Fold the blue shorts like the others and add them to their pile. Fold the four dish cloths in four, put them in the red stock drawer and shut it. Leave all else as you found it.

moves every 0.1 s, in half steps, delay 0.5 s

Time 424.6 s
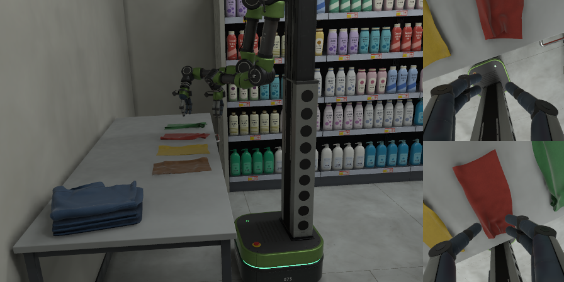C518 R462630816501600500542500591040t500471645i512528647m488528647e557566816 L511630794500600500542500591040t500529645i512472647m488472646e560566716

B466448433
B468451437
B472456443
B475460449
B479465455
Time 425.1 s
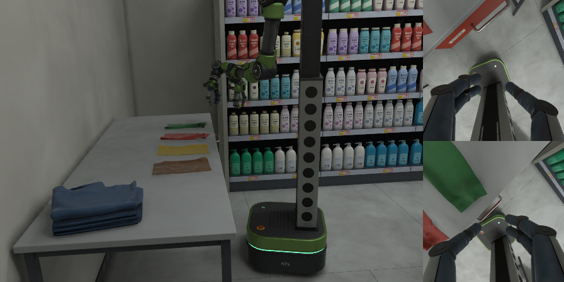C518 R507630881500600499566500575040t500471645i512528647m488528647e597566853 L547630846500600500566500575040t500529645i512472647m488472646e572566757

B482470462
B486477470
B490483478
B494489486
B497495494
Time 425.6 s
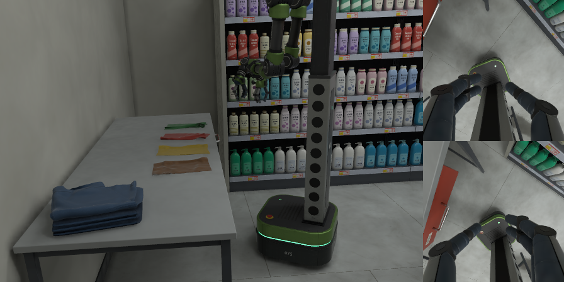C518 R553630920500600499581500559040t500471645i512528647m488528647e632566873 L585630877500600500581500559040t500529645i512472647m488472646e588566783

hold
hold
R497502497503498501500 L495498497
R495504497504494501500 L493498498501500502500
R492508496509490501500 L486498496501500504500
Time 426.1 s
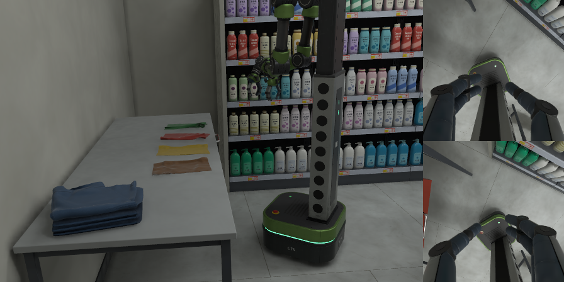C518 R574630933500600499586500552040t500471645i512528647m488528647e646566878 L601630887500600500586500551040t500529645i512472647m488472646e595566792

R486512496513486502500 L477498493504500505500
R479516494520480502500 L467498490504500505500
R472518491522476503500 L458498487506502504500t500501500
R466520486527470504500 L448496484506502506500
R463522485529468505500 L444496483507502508500i500499500
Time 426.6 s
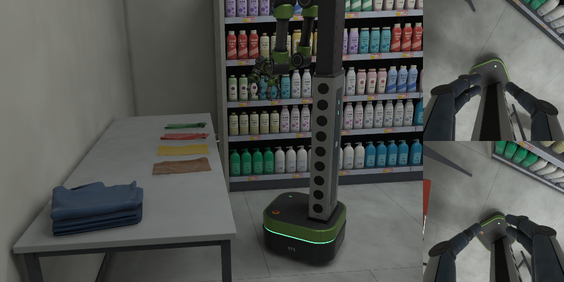C518 R572631932500600501585499553040t500471645i512528647m488528647e645566877 L600630886500600500586500551040t500529645i512472647m488472646e594566792

R463522483531464504500 L441494480505500509500
R461520484531464504500 L441494480505500509500t500501500m500499500
R460518482531462504500 L440494478506500511500
R460516480529462505500 L440494478506502511500i500499500
R461514477530462507500 L441494473506502511500
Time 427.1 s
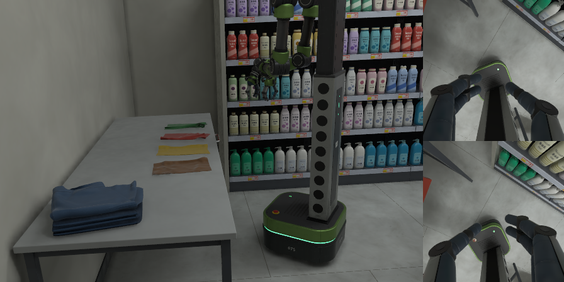C518 R567635932497599515575492565040t500471645i512528647m488528647e645566876 L592630885496600503586502551041t500530645i512472647m488472646e594566788

R460514475530462507500 L441494473506502511500t500501500m500499500
R460512473529462505500 L442494471505502509500
R459510472529462505500 L444492470505502509500i500499500m500499500
R460508469529460505500 L446492470506500511500
R461508467527460506500 L445492468504500511500
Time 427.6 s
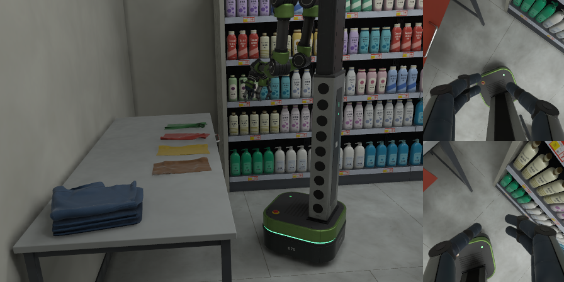C518 R558639929487593534557479580040t500471645i512528647m488528647e645567874 L579629881490599507586505550043t500531645i512471647m488471646e593567784

R461506465527460506500 L447492467504502511500
R462504462527460506500 L446490465504502511500t500501500i500499500m500499500
R463504460527460506500 L446490465504502511500
R465504459527460506500 L449490462504502511500
R465502457527460506500 L451490460501502510500m500499500
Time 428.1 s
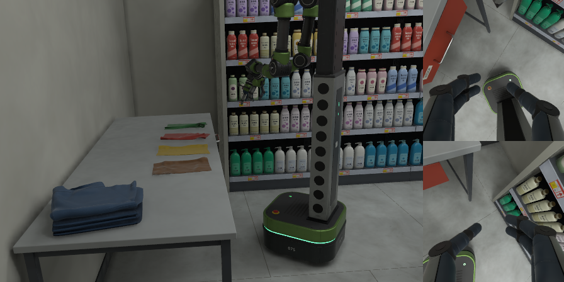C518 R550641924473584547535463586040t500471645i512528647m488528647e645567873 L567627875483598511586509550044t500531645i512470647m488470646e594567780

R465502453527460506500 L451490460501500510500t500501500i500499500m500499500
R466500450525460506500 L451488460502500512500
R468502448525460506500 L454488456502500512500t500501500i500499500m500499500
R470500447525460506500 L456488456502502512500
R471500444525458506500 L457486453501502510500t500501500i500499500m500499500
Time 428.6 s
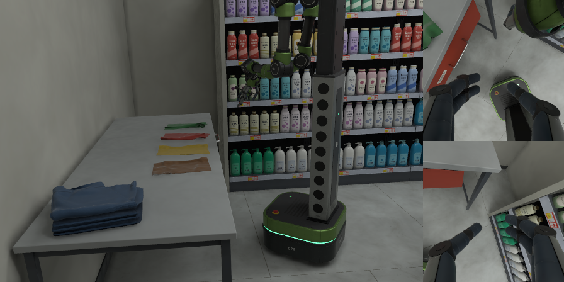C518 R541642916455573552512447584040t500471645i512528647m488528647e645567871 L556626868476596514586514549046t500532645i512469647m488469646e595567775

R474500441525458506500 L457486453501502510500
R475500439525458506500 L459486453501502510500t500501500i500499500m500499500
R477500436526460508500 L461486452502502512500m500499500
R478500436525460506500 L462486449500502513500t500501500i500499500m500498500
R482500432523458507500 L463486447499502511500m500499500
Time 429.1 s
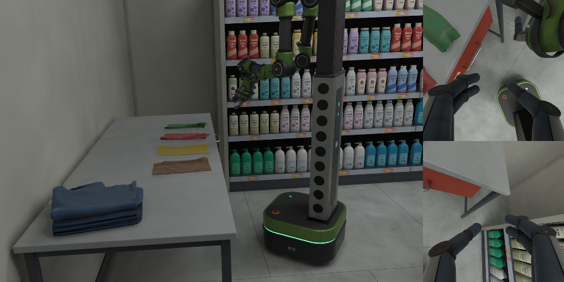C518 R534642906438561550492432573040t500471645i512528647m488528647e645567870 L545624860469594516585520548047t500533645i512468647m488468646e598567771

R483498432523458507500 L465484446499502511500t500501500i500499500m500499500
R485500431523458507500 L469484445499502511500i500499500
R487500429525458506500 L471484446499502511500t500501500i500499500m500499500
R490500427524458509500 L471484446499500511500i500499500
R494500426524458509500 L473484444497500511500t500501500i500499500m500499500
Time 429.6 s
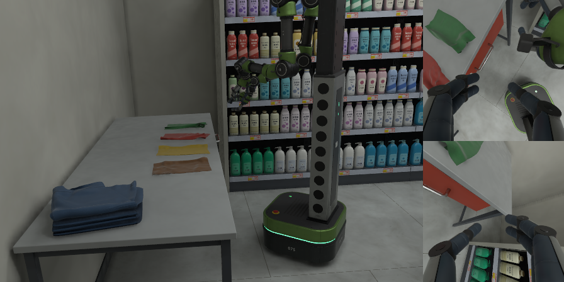C518 R528642893422549539477420555040t500471645i512528647m488528647e646567869 L537621850462591517584526547049t500534645i512467647m488467646e602567768

R496502425524458509500 L475482443497502511500i500499500
R498502425523460507500 L478480442497502511500
R501502428522462508500 L482482445497502509500
R504502435519466506500 L484484451497502509500t500501500i500499500m500499500
R505502446516470505500 L489486460
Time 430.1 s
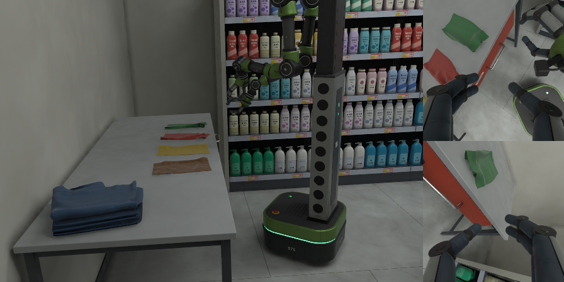C518 R525642878411540522468411531040t500471645i512528647m488528647e647567868 L530618839456588518583532546051t500535645i512466647m488466646e607566765

R506502454514474504500 L493488466498500507500i500499500
R507502464510480505500 L495490472
R506500473508486504500 L497492480499500504500
R505500484505492503500 L499494485
hold
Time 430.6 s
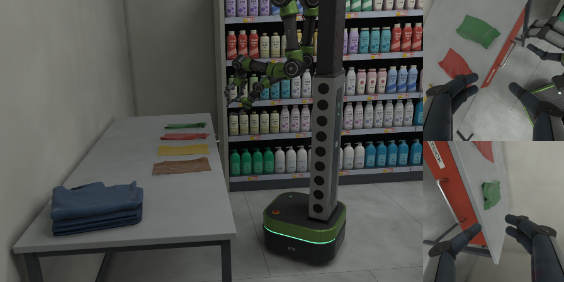C518 R524643863406533503468406508040t500471645i512528647m488528647e647567867 L525614827451585517581538544053t500535645i512466647m488466646e612565764

L501498497
hold
hold
hold
hold
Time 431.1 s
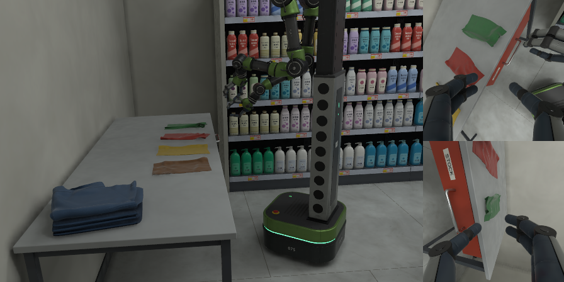C518 R525643857405531494469405498040t500471645i512528647m488528647e648567867 L524613823448584517580541544053t500536645i512465647m488465646e614565764

R503498501 L504498501
R505498503
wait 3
R502500499 L503500501
R502506499 L503504501
R502516499e498516501 L502516499e500516500
R502528499e500532500 L502530499e500532500
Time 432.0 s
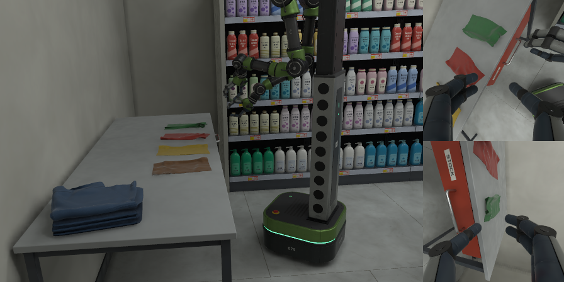C518 R525643857405531493469405498040t500471645i512528647m488528647e648567867 L524612823448584517580541544053t500536645i512465647m488465646e614565764

R502544499e500546500 L504546499e500546500
R502556499e496552499 L504556499e500552500
R502564499e494554500 L502562499e500554500
R502560499e496554499 L502560499e500556500
R502556499e498554501 L502556499e500556500
R500552500e500554500 L502554499e500554500
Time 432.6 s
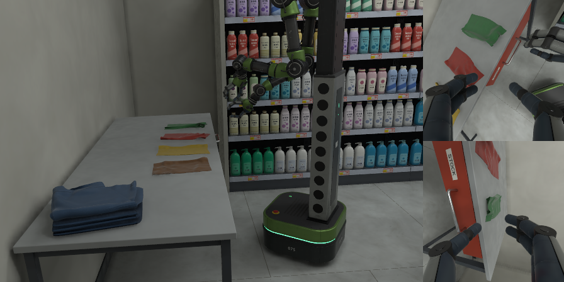C518 R525646857405531493469405498040t500471645i512528647m488528647e648571867 L524616823448584517580541544053t500536645i512465647m488465646e614569764

R502554499e498554501 L502554499e500554500
R502550499e500554500 L502550499e500554500
R502550499e500554500 L502550499e500554500
R502550499e500554500 L502550499e500554500
R502552499e500554500 L502552499e500554500
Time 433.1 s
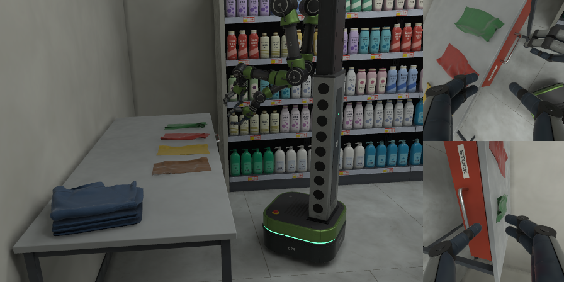C518 R525659857405531493469405498040t500471645i512528647m488528647e647582867 L524628823448584517580541544053t500536645i512465647m488465646e614580764

R502552499e500554500 L502552499e500554500
R502552499e500554500 L502552499e500554500
R502552499e500554500 L502552499e500554500
R502552499e500554500 L504552499e500554500
R502546499e504554501 L504546501e500554500
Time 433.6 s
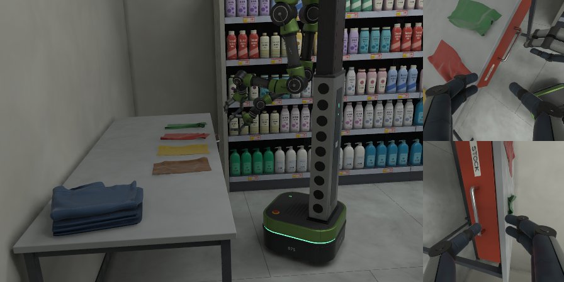C518 R525670857405531493469405498040t500471645i512528647m488528647e647593867 L524639823448584517580541544053t500536645i512465647m488465646e614591764

R502534499e509550501 L503534501e498550501
R502520499 L502520499
L502508499
hold
hold
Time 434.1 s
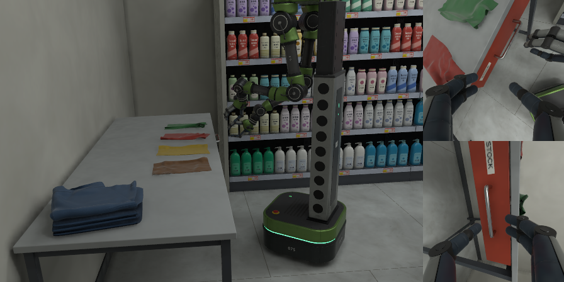C518 R525681857405531493469405498040t500471645i512528647m488528647e647604867 L524650823448584517580541544053t500536645i512465647m488465646e614602764

hold
hold
R498500501
R492500503
R487502504
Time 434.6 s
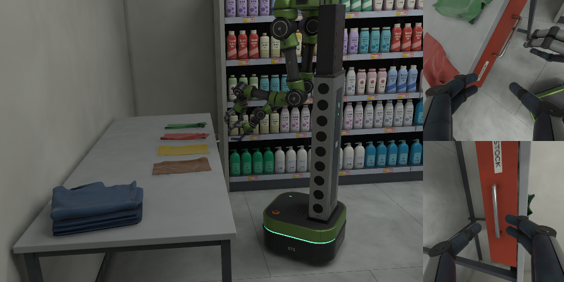C518 R525684857405531493469405498040t500471645i512528647m488528647e648608867 L524654823448584517580541544053t500536645i512465647m488465646e614606764

R481504506501500502500
R477506508
R471506508499500504500
R465508508
R458508508499500504500
R456510506499500504500
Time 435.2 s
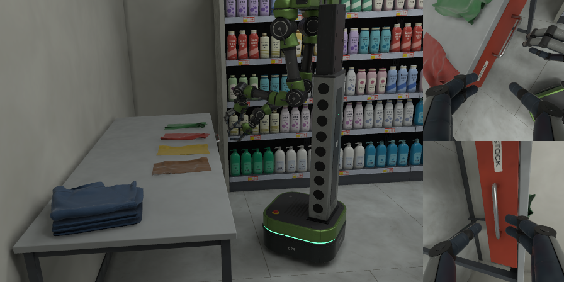C518 R523685858405530493470405498040t500471645i512528647m488528647e646608867 L524654823448584517580541544053t500536645i512465647m488465646e614606764

R455512504499500504500
R454510503
R456510500
R458510499
R462510500
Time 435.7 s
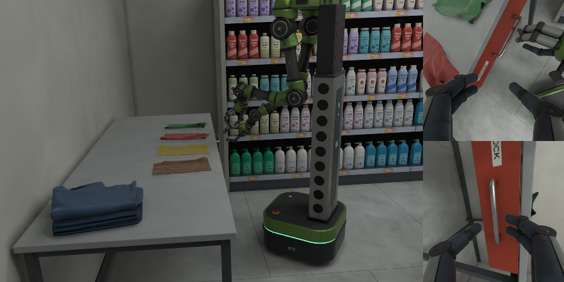C518 R516687859404528493472404498040t500471645i512528647m488528647e636607867 L524654823448584517580541544053t500536645i512465647m488465646e614606764

R468508498
R474506498
R480504498
R487502498
hold
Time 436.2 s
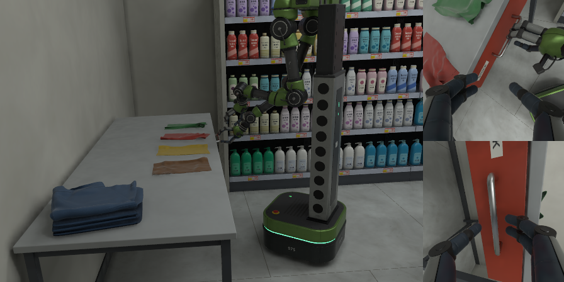C518 R506689859404526493474404498040t500471645i512528647m488528647e622603866 L524654823448584517580541544053t500536645i512465647m488465646e614606764

hold
hold
hold
R500498500501500502500t500504500i500496500m500495500
Ri500495500
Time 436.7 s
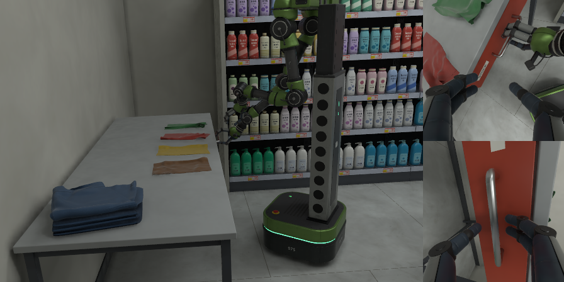C518 R502690859404526493474404498040t500471645i512528647m488528647e614599866 L524654823448584517580541544053t500536645i512465647m488465646e614606764

Rt500504500m500495500
Rt500504500i500495500m500495500
Rt500504500i500495500m500495500
Rt500504500i500495500m500495500
Rt500504500i500495500m500495500
Rt500504500i500495500m500495500
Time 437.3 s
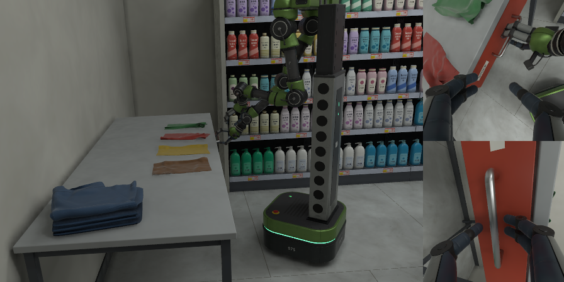C518 R502690859404526493474403498033t500474645i512524647m488524647e613599866 L524654823448584517580541544053t500536645i512465647m488465646e614606764

Rt500504500i500495500m500495500
Rt500504500i500495500m500494500
Rt500504500i500495500m500494500
Rt500504500i500495500m500494500
Rt500504500i500495500m500494500
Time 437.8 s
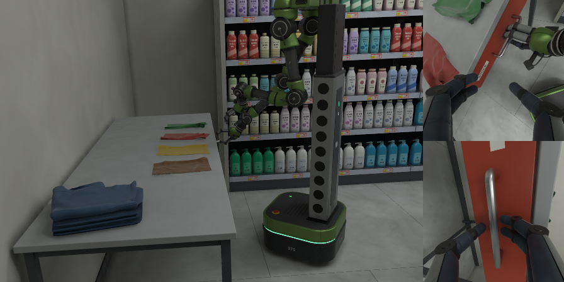C518 R502690859404526493474403498020t500480645i512517647m488517647e613599866 L524654823448584517580541544053t500536645i512465647m488465646e614606764

Rt500504501i500495500m500494500
Rt500504501i500495500m500495500
Rt500505500i500495500
Rt500506500
Rt500502499i500499499m500498499
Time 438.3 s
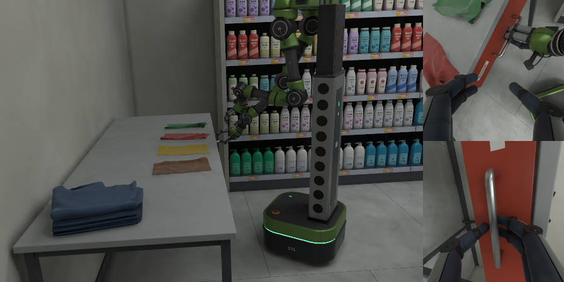C518 R502690859404526493474403498007t500486645i512511647m488509647e613599866 L524654823448584517580541544053t500536645i512465647m488465646e614606764

Rt500507496i500494497m500493497
Rt500515491i500487493m500486493
Rt500524485i500481489m500479488
Rt500523485i500481489m500479488
Rt500522486
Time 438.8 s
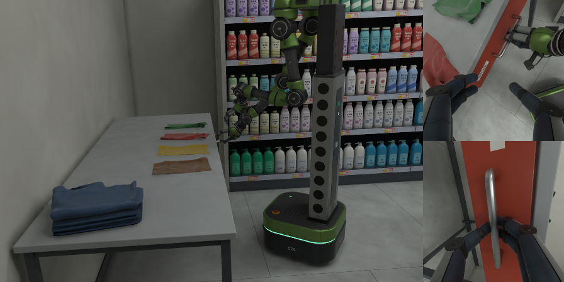C518 R502690859404526493474403498000t500492646i512505647m488505647e613599866 L524654823448584517580541544053t500536645i512465647m488465646e614606764

R506498500
R508498499
R513498500
R517498501
R522498501
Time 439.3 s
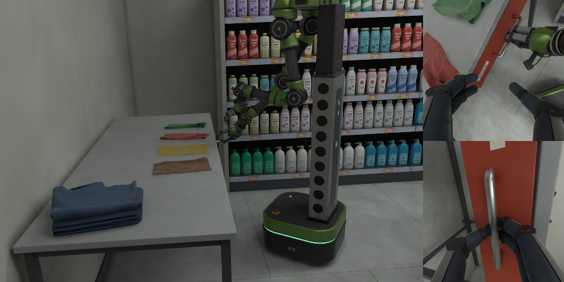C518 R501691859404526493474403498000t500497642i512501644m488500645e612599866 L524654823448584517580541544053t500536645i512465647m488465646e614606764

R523498501
R525498500
R523498501
R522498501
R520498502
R520498502
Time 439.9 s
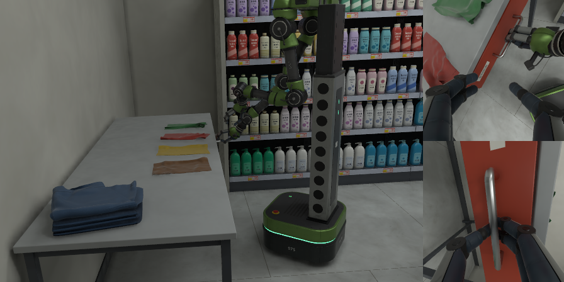C518 R503691859404526493474403498000t500497642i512501644m488500645e616600866 L524654823448584517580541544053t500536645i512465647m488465646e614606764

R517498501
hold
hold
hold
hold
